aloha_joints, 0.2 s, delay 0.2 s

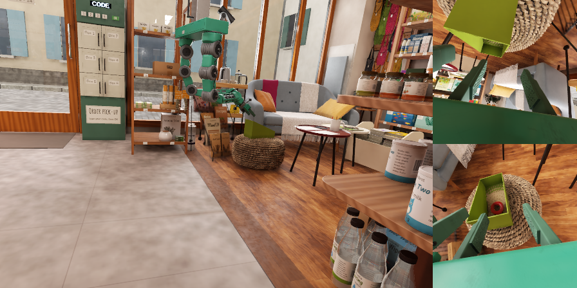R joints -26 -6 7 93 137 57 21, 546 -62 90, 78 -1 -63, 0 -100 0, 70. L joints -23 -2 13 85 143 65 -170, 571 64 90, 69 0 -72, 0 100 0, 70. Torso joints 19. Base. Camera -868 -1963 380, 48 84 -24, 88 -47 8
[-0.401, -0.041, 0.225, 1.481, 2.503, 1.134, -2.964, 0.67, -0.454, -0.112, 0.122, 1.617, 2.399, 0.993, 0.362, 0.67, 0.019, 0.000, 0.000, 0.000]

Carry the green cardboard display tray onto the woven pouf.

done
